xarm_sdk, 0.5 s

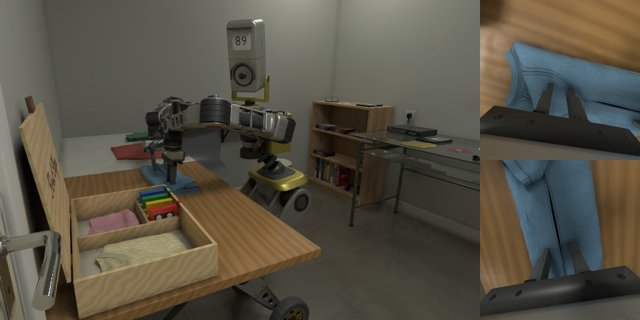R 371 -190 27, 0 21 -98, 100 -1 -1, 36. L 386 -7 28, 10 0 -99, -1 -100 0, 27. Base. Camera 738 1091 423, -49 -83 -27, -86 51 1
right.set_servo_cartesian([371.1, -189.6, 26.8, -179.6, -12.1, 89.4])
right.set_gripper_position(279)
left.set_servo_cartesian([386.3, -7.3, 28.5, -179.9, -5.9, -0.3])
left.set_gripper_position(208)
base.move(0.0, 0.0, 0.0)

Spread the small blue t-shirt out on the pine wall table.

right.set_servo_cartesian([371.1, -189.5, 23.5, -179.7, -12.1, 89.4])
left.set_servo_cartesian([386.5, -7.4, 23.3, -179.9, -6.0, -0.4])
